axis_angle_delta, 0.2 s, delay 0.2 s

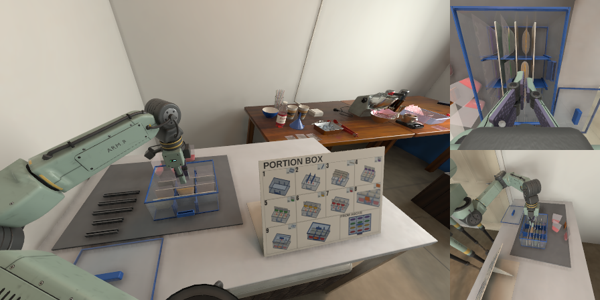R 636 -13 139, -1 -4 -100, -99 17 1, 2. Base. Camera 238 -30 542, 75 -27 -60, -34 -94 0

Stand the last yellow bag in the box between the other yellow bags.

position: 0.0 0.0 -3.3; rotation: -0.83 -0.55 -0.08 0.2
base: 0.0 0.0 0.0
